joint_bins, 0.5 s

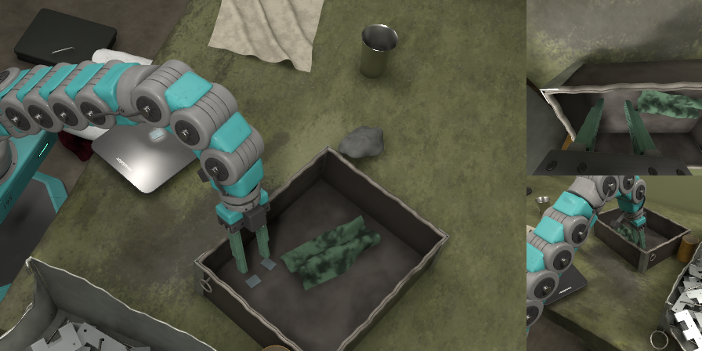R joints 8 17 1 1 -8 35 18, 750 -152 77, 27 -16 -95, 50 86 0, 38. Torso joints 204. Camera 930 -857 1341, -14 56 -81, 93 35 8

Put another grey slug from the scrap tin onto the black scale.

127 136 131 123 133 133 125 120 128
